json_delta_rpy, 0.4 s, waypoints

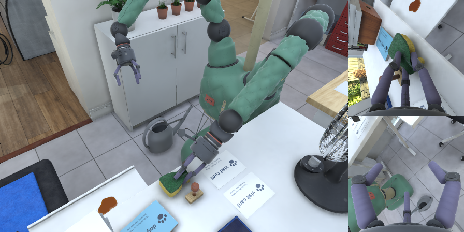R 535 -189 840, 21 71 -67, 96 -30 -1, 102. L 631 281 783, 82 -1 -57, -29 -86 -41, 25. Camera 894 597 1462, -43 -57 -70, -80 60 0

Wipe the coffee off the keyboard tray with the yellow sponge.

{"right": {"position": {"x": -0.1, "y": 0.0, "z": 0.1}, "rotation": {"roll": 0.0, "pitch": -0.1, "yaw": 0.0}}, "left": {"position": {"x": 5.2, "y": -9.6, "z": 39.8}, "rotation": {"roll": -0.1, "pitch": -0.1, "yaw": 0.0}, "grip": 0.21}}
